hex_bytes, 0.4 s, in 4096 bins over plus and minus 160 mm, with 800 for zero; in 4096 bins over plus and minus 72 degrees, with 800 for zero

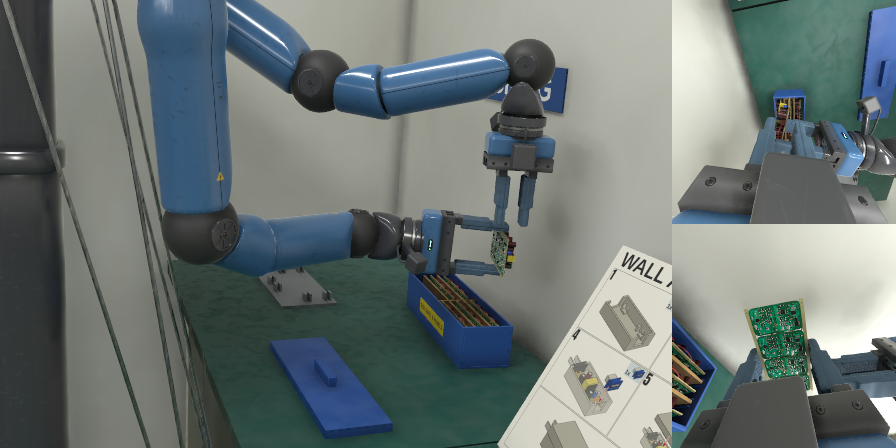R 272 322 1213, 100 4 -5, 4 -100 1, 60. L 278 259 1165, 0 100 0, -100 0 3, 24. Base. Camera 511, 1 24 97, 100 -5 0

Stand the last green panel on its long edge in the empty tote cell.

84E80982E7D380980A66A8067FE813800800800BEB800800800
